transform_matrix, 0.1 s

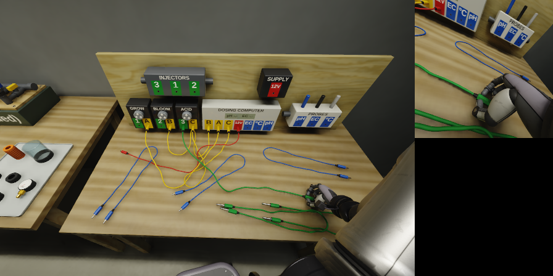R 293 -424 4, 21 30 -93, 82 -58 0, 6, tips 15 26 91, 15 49 93, 6 38 51, -9 37 46. Base. Head -12 48. Camera 127 -19 603, 66 -14 -74, -21 -98 0
matrix: 0.536 0.816 0.214 0.293 0.758 -0.577 0.304 -0.424 0.372 -0.001 -0.928 0.004; gripper: 0.006; thumb: 0.015 0.026 0.091; index: 0.015 0.049 0.093; middle: 0.006 0.038 0.051; ring: -0.009 0.037 0.046
base: 0.000 0.000 0.000
head: -0.209 0.836

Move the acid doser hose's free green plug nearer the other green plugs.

matrix: 0.536 0.816 0.214 0.293 0.758 -0.577 0.303 -0.425 0.371 0.000 -0.929 0.004; gripper: 0.011; thumb: 0.015 0.022 0.091; index: 0.014 0.053 0.093
